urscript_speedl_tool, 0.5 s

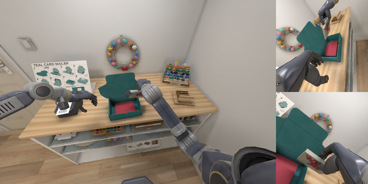R 14 418 480, -8 91 42, -14 -42 90, 9, tips 16 31 125, 25 55 126, 7 54 126, -10 42 56, -22 42 51. L -276 435 353, 3 100 4, -63 5 -77, 44, tips 15 -17 124, 21 -76 125, 4 -76 125, -12 -77 122, -28 -79 109. Base. Camera 1430, 0 67 74, 100 0 0

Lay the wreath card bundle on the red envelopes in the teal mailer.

speedl(in_tool([0.198, -0.017, 0.052, -0.40, 0.02, -0.10]), a=5) # right
rq_move(255) # right
set_thumb([0.000, 0.000, 0.000]) # right
set_index([0.000, 0.000, 0.000]) # right
set_middle([0.000, 0.000, 0.000]) # right
set_ring([0.000, 0.000, 0.000]) # right
set_little([0.000, 0.000, 0.000]) # right
speedl(in_tool([-0.001, 0.001, 0.000, 0.00, 0.00, 0.00]), a=5) # left
rq_move(136) # left
set_thumb([0.000, 0.000, 0.000]) # left
set_index([0.000, 0.000, 0.000]) # left
set_middle([0.000, 0.000, 0.000]) # left
set_ring([0.000, 0.000, 0.000]) # left
set_little([0.000, 0.000, 0.000]) # left
set_base([0.000, 0.000, 0.000])
